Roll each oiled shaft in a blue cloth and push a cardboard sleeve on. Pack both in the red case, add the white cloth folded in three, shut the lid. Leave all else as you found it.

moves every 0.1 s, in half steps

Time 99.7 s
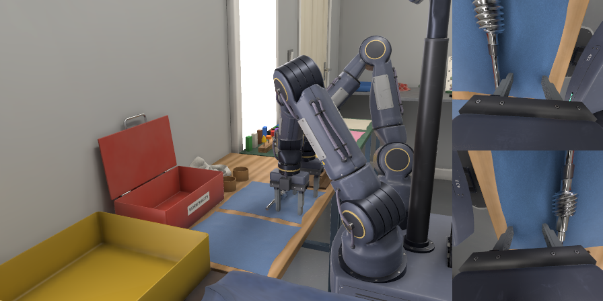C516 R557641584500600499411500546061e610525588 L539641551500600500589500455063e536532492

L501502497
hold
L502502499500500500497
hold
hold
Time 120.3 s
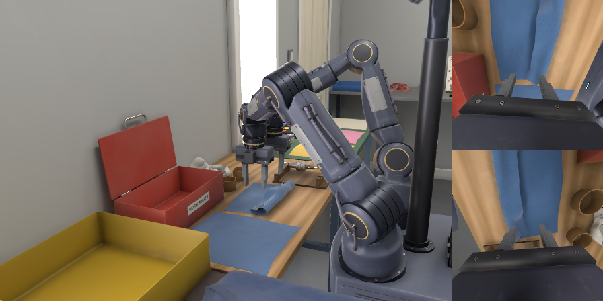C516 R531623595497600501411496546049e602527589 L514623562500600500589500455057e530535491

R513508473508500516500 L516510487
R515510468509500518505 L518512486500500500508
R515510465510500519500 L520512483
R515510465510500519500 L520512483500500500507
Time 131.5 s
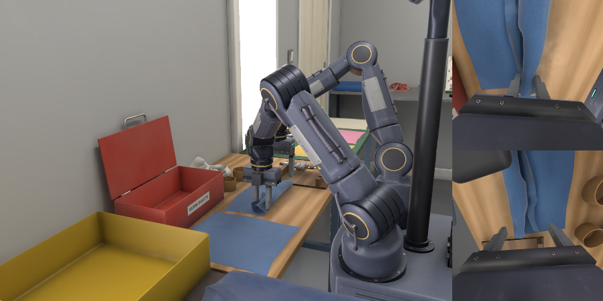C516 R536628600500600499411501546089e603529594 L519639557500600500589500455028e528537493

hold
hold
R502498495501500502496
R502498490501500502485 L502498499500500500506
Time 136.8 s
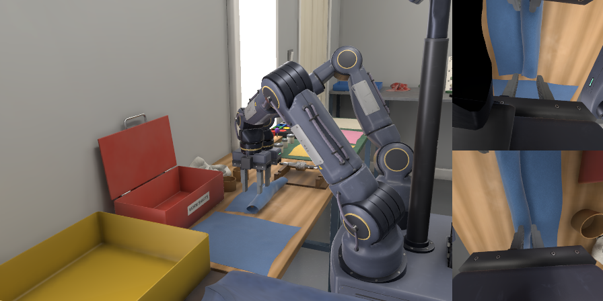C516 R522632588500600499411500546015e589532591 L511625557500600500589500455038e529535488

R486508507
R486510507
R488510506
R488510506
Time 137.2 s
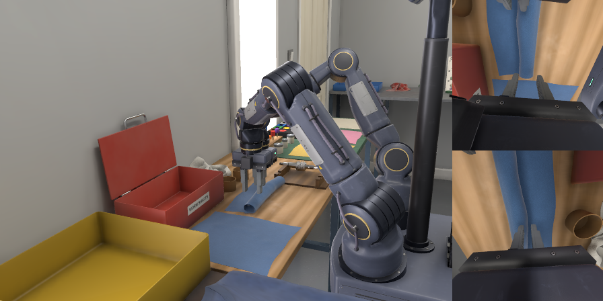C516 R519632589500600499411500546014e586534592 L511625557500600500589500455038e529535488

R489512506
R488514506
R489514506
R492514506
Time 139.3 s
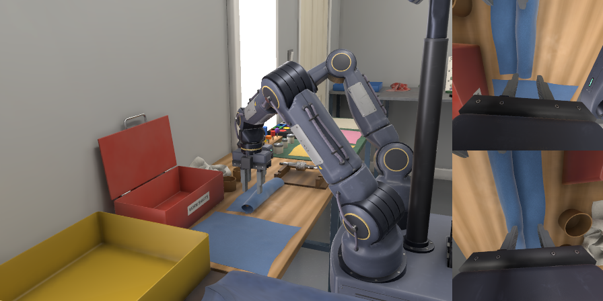C516 R517630591500600499411500546048e585534592 L511625557500600500589500455038e529535487

R517498489
R519498490500500500508
R519498490
R519500490500500500505
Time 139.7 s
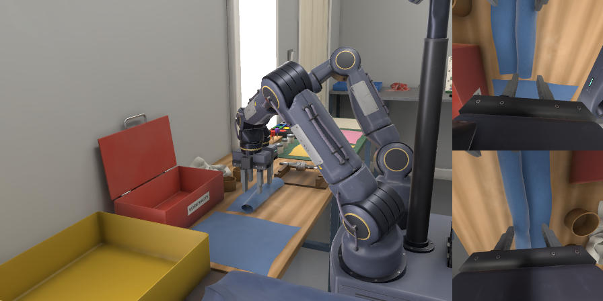C516 R520630589500600499411500546058e588533592 L511625557500600500589500455038e529535487

R515506490
R511510492
R507516496
R505520497
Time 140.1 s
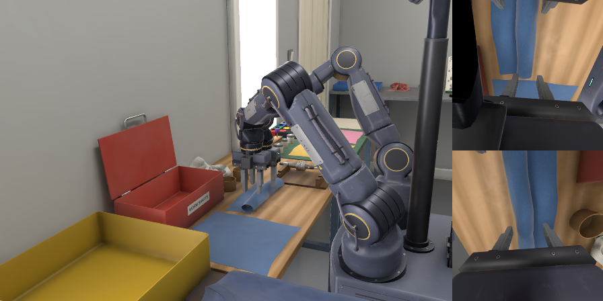C516 R522633588500600499411500546064e589532592 L511625557500600500589500455038e529535487

R504524498
R504524498
R504522498
R502518499
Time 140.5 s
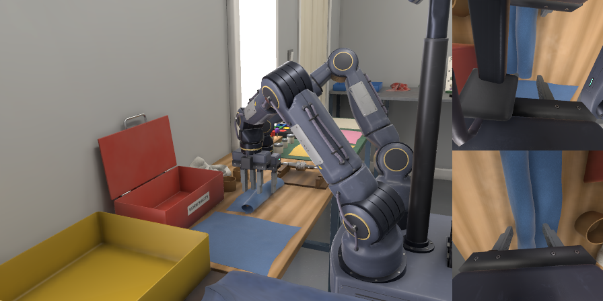C516 R523637588500600499411500546064e587534592 L511625557500600500589500455038e529535487

R502514499
R502508499
R502502499
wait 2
R502498499500500500497
hold
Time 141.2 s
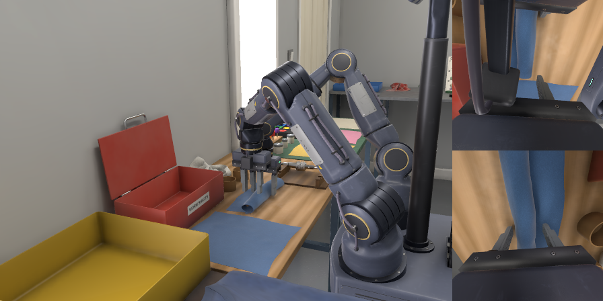C516 R523639588500600499411500546064e586534592 L511625557500600500589500455038e529535487

hold
R499498498500500500488
hold
hold
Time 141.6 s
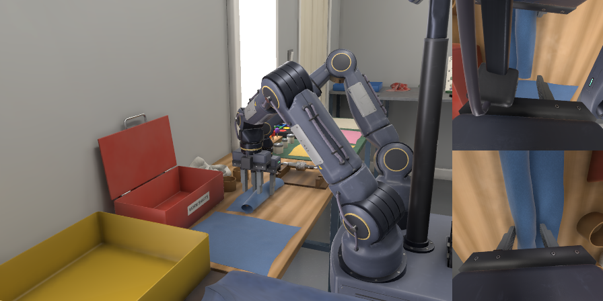C516 R522639588500600499411501546052e586534592 L511625557500600500589500455038e529535487

R502500499
R502500499500500500489
hold
hold
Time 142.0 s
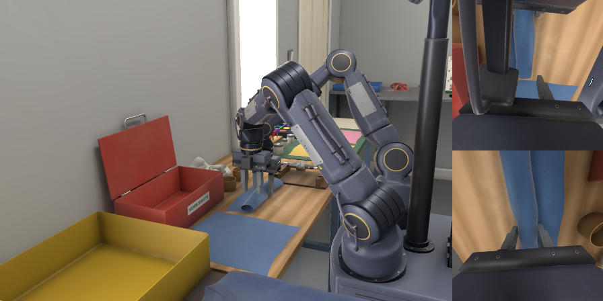C516 R523639588500600499411501546041e586534592 L511625557500600500589500455038e529535487

hold
R502498499501500502490
hold
hold
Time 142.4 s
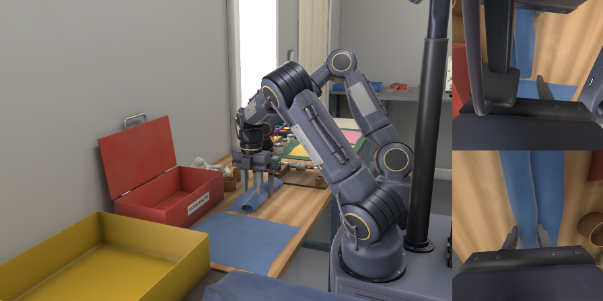C516 R523639588500600499411500546038e586534592 L511625557500600500589500455038e529535487

hold
R502500499500500500490
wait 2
R504498498
R507498496
R511498492
R519498488
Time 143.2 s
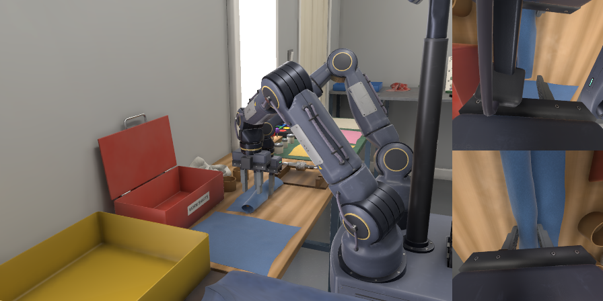C516 R523639587500600499411500546038e587534592 L511625557500600500589500455038e529535487

R522498486
R525498487
R525498487
R525498487
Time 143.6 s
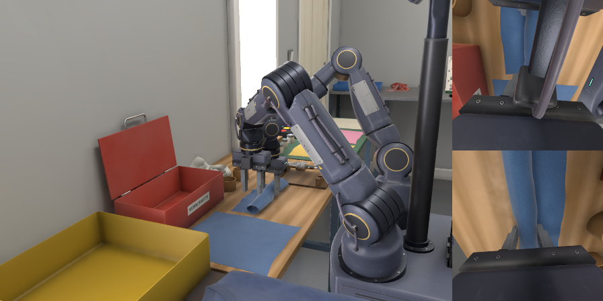C516 R528639585500600499411500546038e590532591 L511625557500600500589500455038e529535487

R524498485
R524498485
R525498487
R521498489
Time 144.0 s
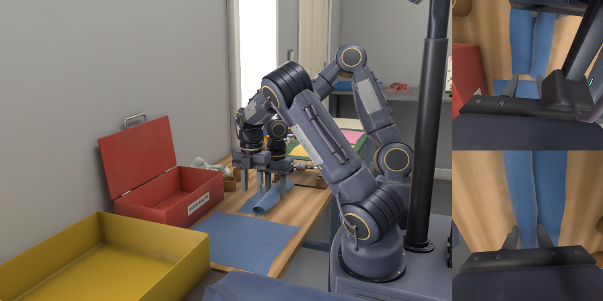C516 R533639582500600499411500546038e593530591 L511625557500600500589500455038e529535487

R514498493
R508498494
hold
hold
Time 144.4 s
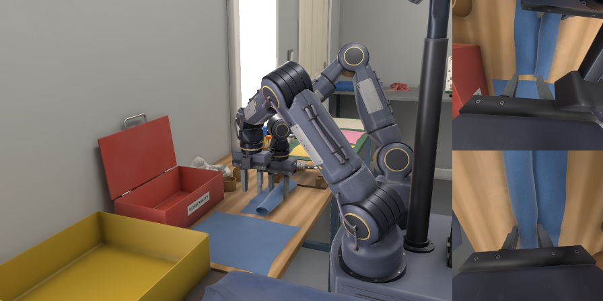C516 R535639581500600499411500546038e594530590 L511625557500600500589500455038e529535487

hold
hold
R502498499
R502498499500500500510
hold
R502498499500500500512
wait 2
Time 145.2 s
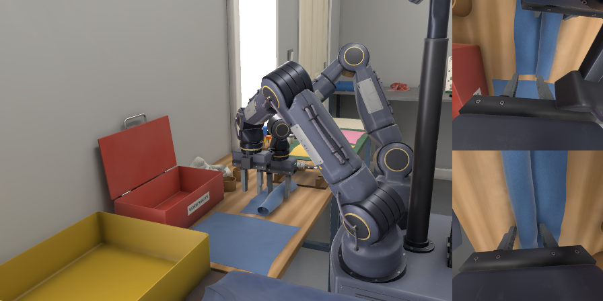C516 R535639581500600499411500546050e594530590 L511625557500600500589500455038e529535487

hold
R502498499500500500507
hold
hold
hold
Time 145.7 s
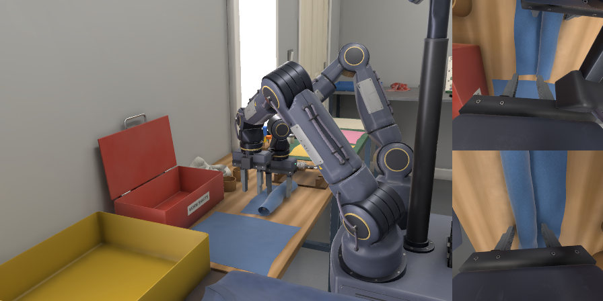C516 R535639581500600499411500546057e594530590 L511625557500600500589500455038e529535487

R501496497
R501492497
R500484500
R500474500
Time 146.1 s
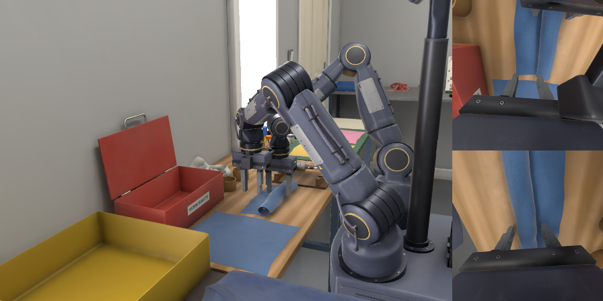C516 R535637581500600499411500546057e595529590 L511625557500600500589500455038e529535487

R502468499
R502464499
R502468499
R501476497
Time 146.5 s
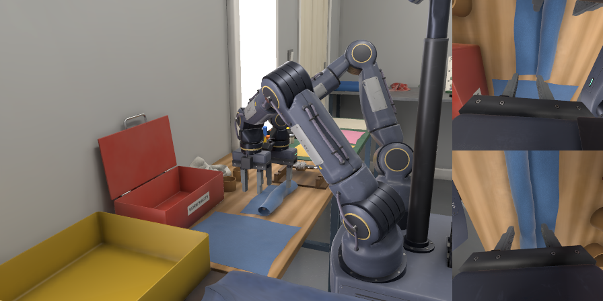C516 R535630581500600499411500546057e599528589 L511625557500600500589500455038e529535487

R501486497
hold
hold
hold
R502500499502500499496
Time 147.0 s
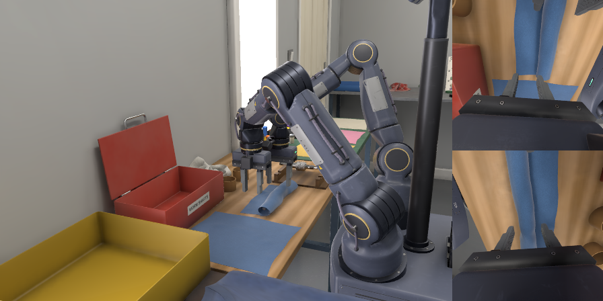C516 R535629581500600499411500546057e600527589 L511625557500600500589500455038e529535487

R504498498502500499486
R505498497500500500500
R507496496500500500474
R509498495
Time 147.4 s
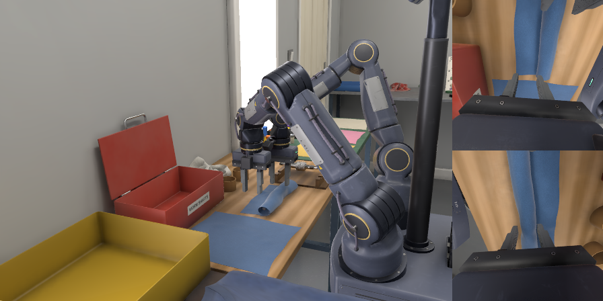C516 R536629581500600500411500546033e601527589 L511625557500600500589500455038e529535487

R508498494500500500481
R508498494
R507496496500500500495
R507500496
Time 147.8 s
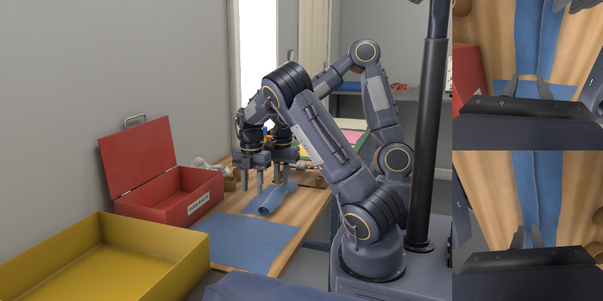C516 R537629580500600500411500546016e602527589 L511625557500600500589500455038e529535487

R505504497
R504508498
R502512499
R502512499
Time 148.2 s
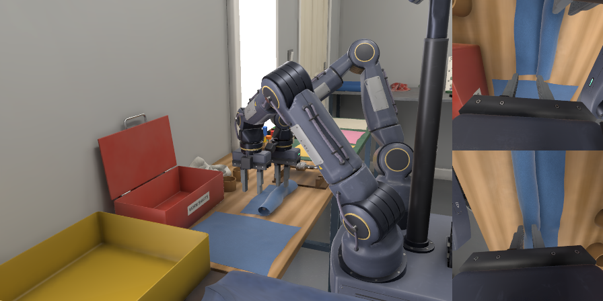C516 R537631580500600500411500546016e601527589 L511625557500600500589500455038e529535487

R501512497
R501508497
R502506499
hold
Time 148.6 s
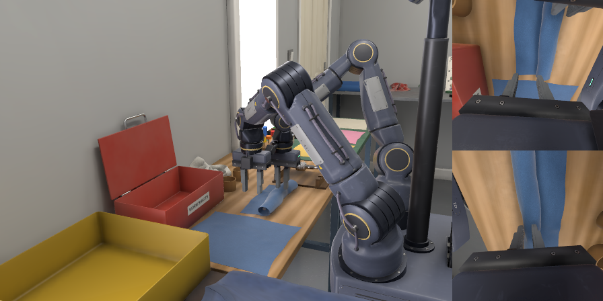C516 R537632580500600500411500546017e600527589 L511625557500600500589500455038e529535487

hold
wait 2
R500504500
R496504502
R493504504
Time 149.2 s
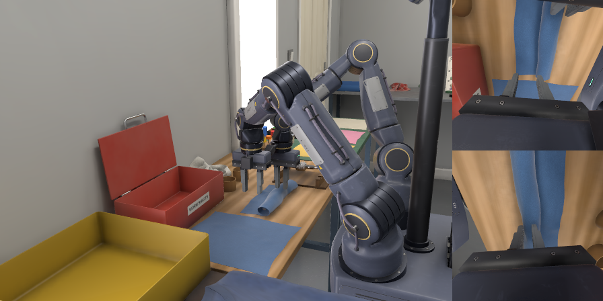C516 R537632580500600500411500546017e600528589 L511625557500600500589500455038e529535488

R489504506
R488504506
R486502507
R486502507
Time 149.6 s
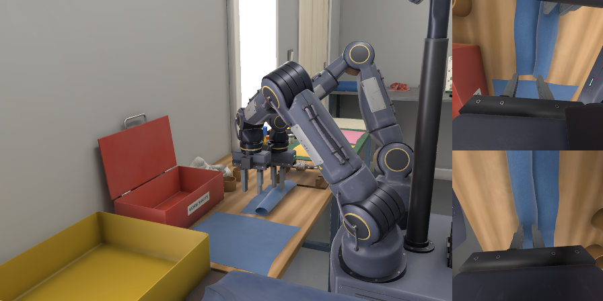C516 R534632582500600500411500546017e597528590 L511625557500600500589500455038e529535487

R484502508
R484500508500500500497
R484500508500500500496
R484502508
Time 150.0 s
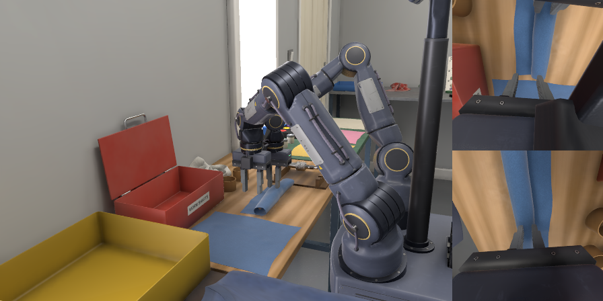C516 R530632584500600500411501546017e595530590 L511625557500600500589500455038e529535487

R484502508
R486502507
R486502507501500502503
R486504507
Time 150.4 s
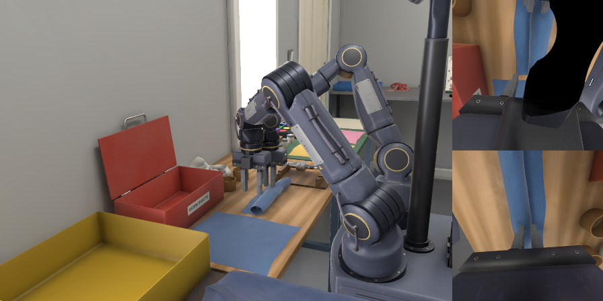C516 R527632585500600500411500546013e592531591 L511625557500600500589500455038e529535487

R486504507500500500500
R486504507
R486506507
R486506507
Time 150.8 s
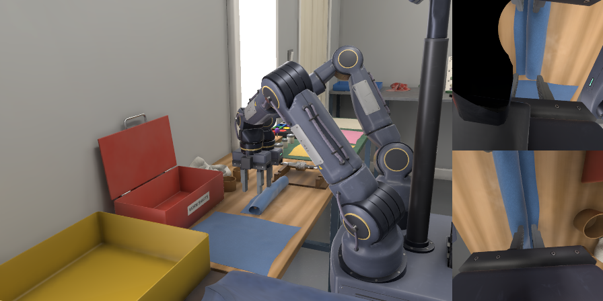C516 R524632587500600499411501546016e590532592 L511625557500600500589500455038e529535487

R486508507
R486510507
R486510507
R488512506
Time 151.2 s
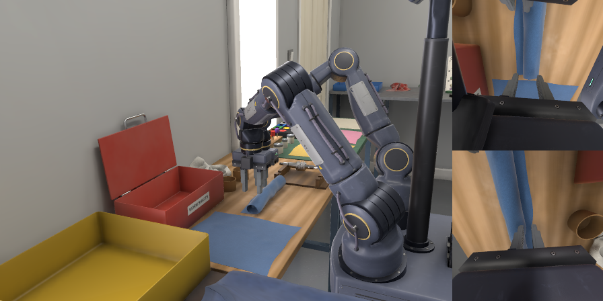C516 R520633589500600499411501545015e587534592 L511625557500600500589500455038e529535487

R489512506
R493510504
R496506502
hold
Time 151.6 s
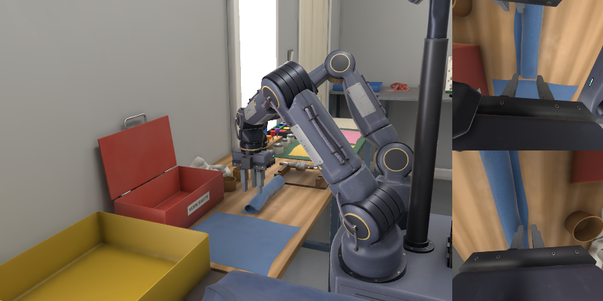C516 R518635590500600499411501546016e585535593 L511625557500600500589500455038e529535487

hold
hold
R502496499
R502490499
R502482499
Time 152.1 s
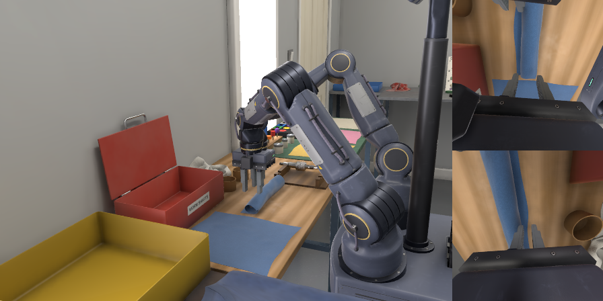C516 R518634590500600499411500546016e585535593 L511625557500600500589500455038e529535487

R503478496
R508478494
R514482493
R523488488
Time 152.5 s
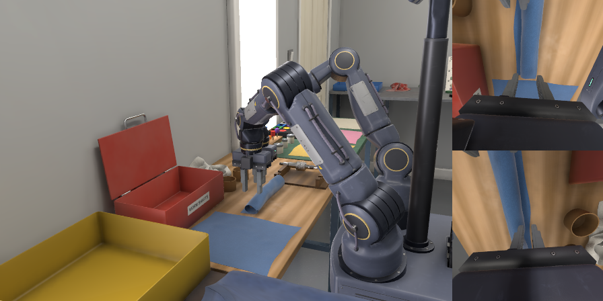C516 R519630589500600499411500546016e588533592 L511625557500600500589500455038e529535487

R530492484
R534496482
R532498483
R526502484
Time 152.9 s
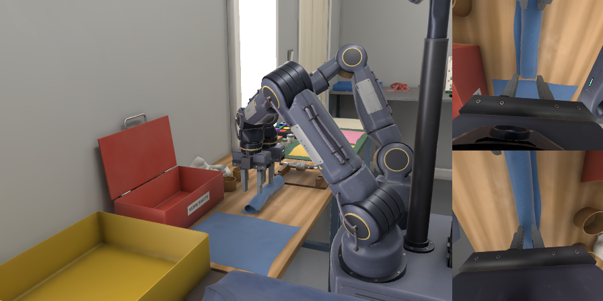C516 R526629586500600500411500546016e593530591 L511625557500600500589500455038e529535487

R519504488
R511506494
R505508497
R502510499
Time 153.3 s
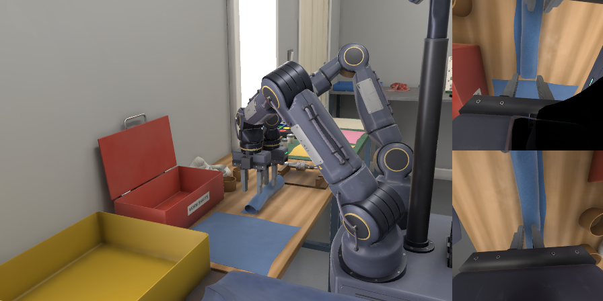C516 R528631585500600499411500546016e594530591 L511625557500600500589500455038e529535487

R502510499
R502508499
R502506499
R502506499
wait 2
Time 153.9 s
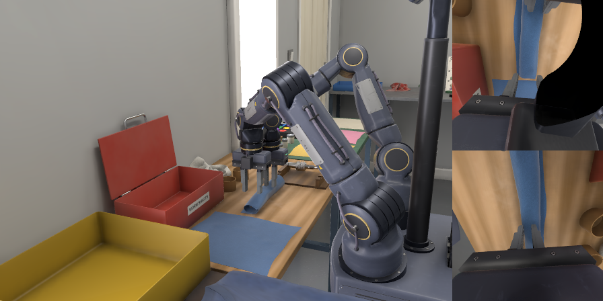C516 R528632585500600500411500546016e593530591 L511625557500600500589500455038e529535488

R500506500
R496506502
R493506504
R489506506
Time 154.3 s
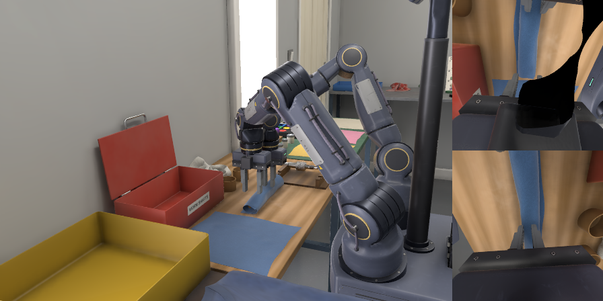C516 R527632585500600500411500546016e593531591 L511625557500600500589500455038e529535488

R488506506
R487506509
R487506509
R486506507
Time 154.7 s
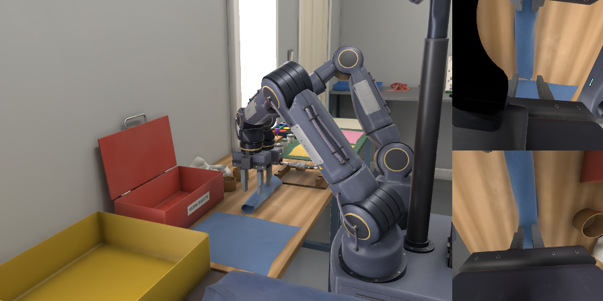C516 R523632587500600500411500546016e590532592 L511625557500600500589500455038e529535488

R486506507
R486504507
R486504507
R486504507
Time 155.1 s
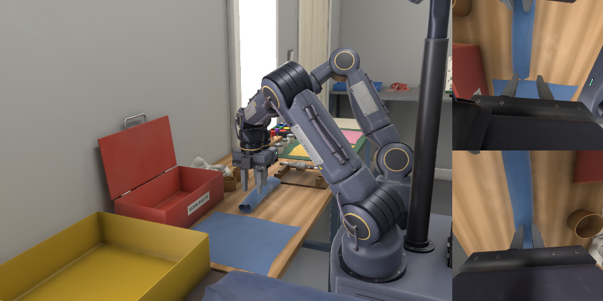C516 R520632589500600499411500546016e588533592 L511625557500600500589500455038e529535487

R484506508
R484506508
R486506507
R486504507
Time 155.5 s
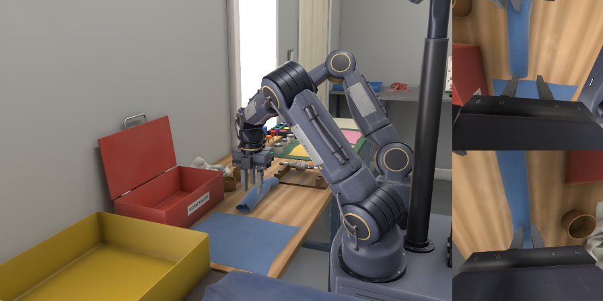C516 R517632591500600499411501546016e585535593 L511625557500600500589500455038e529535487

R486504507
R486506507
R486506507
R486508507
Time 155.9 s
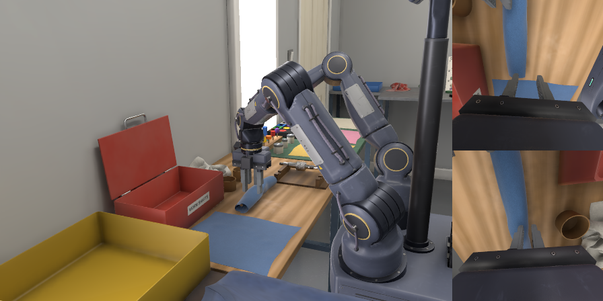C516 R513632592500600499411501546016e583536593 L511625557500600500589500455038e529535487

R486508507
R488510506
R488510506
R488510506
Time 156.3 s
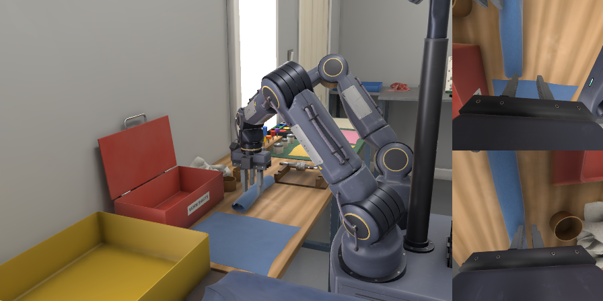C516 R510633594500600499411500546015e580538594 L511625557500600500589500455038e529535487

R489510506
R491508505
R493506504
R495504503
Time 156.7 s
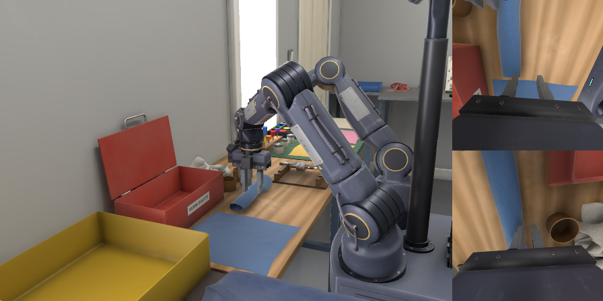C516 R507635595500600499411501546016e577540594 L511625557500600500589500455038e529535487

hold
hold
hold
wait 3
R500494500
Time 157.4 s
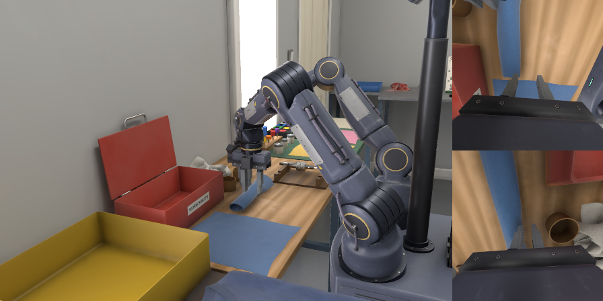C516 R507635595500600499411500546016e577540594 L511625557500600500589500455038e529535487

R500490500500500500503
R500482500500502500500
R500476500500504500506
R500474504500508500500
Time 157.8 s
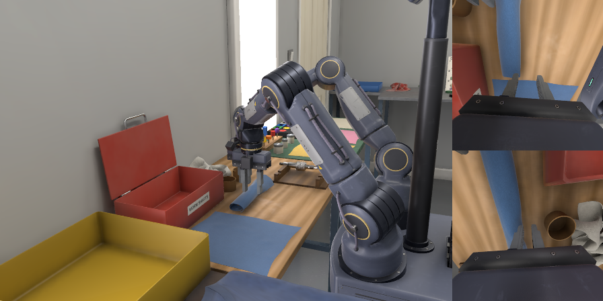C516 R507632596500600499412501547016e578539594 L511625557500600500589500455038e529535487

R498476510500512500510
R499482516500520500500
R499486519500526500505
R499488523501532502500
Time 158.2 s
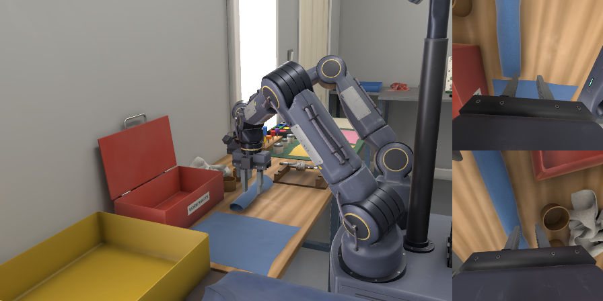C516 R507628599500600499419501558031e579539594 L511625557500600500589500455038e529535487

R500490525500532500504
R500490525500532500500
R499490523500532500504
R499490523502532499500
